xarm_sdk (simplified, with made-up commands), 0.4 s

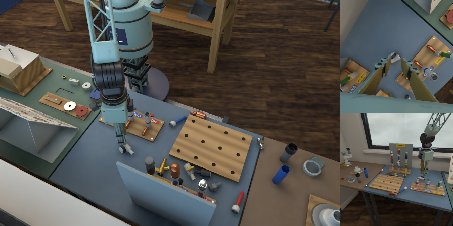R 759 426 92, 6 -3 -100, -86 -50 -3, 40. Base. Camera 1169 853 977, -54 -27 -80, -42 91 -2
arm.set_servo_cartesian([759.4, 426.1, 92.1, -178.1, -3.2, -59.9])
arm.set_gripper_position(195)
base.move(0.0, 0.0, 0.0)

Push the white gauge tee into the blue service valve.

arm.set_servo_cartesian([751.3, 414.6, 94.7, -174.5, -3.9, -85.9])
